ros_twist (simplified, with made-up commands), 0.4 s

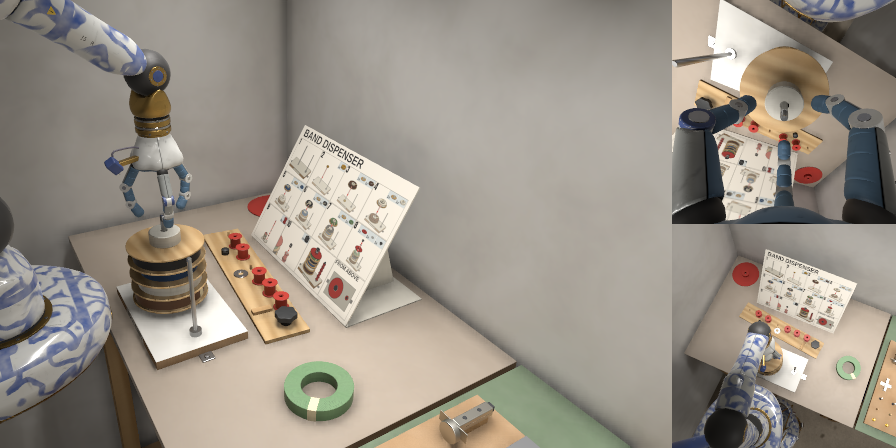R 355 68 209, 0 -1 -100, 9 100 -1, 71, tips 0 -44 146, 37 22 147, -37 22 146. Base. Camera 100 -883 676, 50 74 -46, 84 -54 4

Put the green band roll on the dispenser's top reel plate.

twist: {linear: {x: 0.056, y: -0.169, z: 0.072}, angular: {x: 0.01, y: 0.00, z: -0.12}}
gripper: {position: 0.111}
thumb: {thumb_x: 0.000, thumb_y: -0.052, thumb_z: 0.000}
index: {index_x: 0.045, index_y: 0.026, index_z: 0.000}
middle: {middle_x: -0.045, middle_y: 0.026, middle_z: 0.000}
cmd_vel: {linear: {x: 0.000, y: 0.000}, angular: {z: 0.000}}
